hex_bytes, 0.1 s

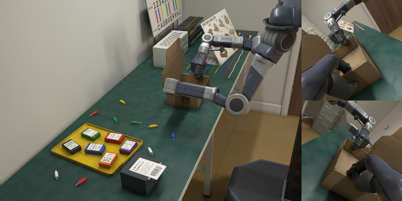R 233 797 1627, -15 95 -28, -42 -31 -85, 0, tips 18 68 111, 27 51 124, 6 58 125, -9 40 59, -21 39 54. L 133 812 1406, 10 95 29, -37 31 -88, 5, tips 14 -36 124, 23 -55 126, 7 -56 125, -10 -44 57, -22 -41 51. Base. Camera 858, -3 50 87, 100 5 0

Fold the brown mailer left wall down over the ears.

7FC80E7BD800800800FFF80080080080080080080080080080180B7F17FC80D7EF7FE7ED7C4800800800FFF800800800800800800800800800800800800800800800800800800
